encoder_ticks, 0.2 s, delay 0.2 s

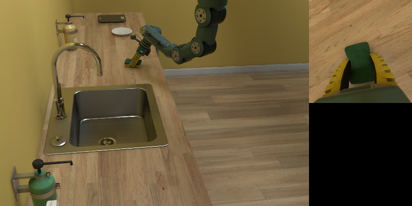R joints 60 7 36 60 22 -80 -43, 296 -446 929, 50 -13 -85, -27 -96 -1, 50. Torso joints 407. Base. Camera 471 1413 1822, -14 -84 -53, -99 15 2
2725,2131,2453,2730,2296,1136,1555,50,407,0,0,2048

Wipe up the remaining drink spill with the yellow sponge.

2784,2294,2371,2593,2318,1167,1479,48,407,0,0,2048
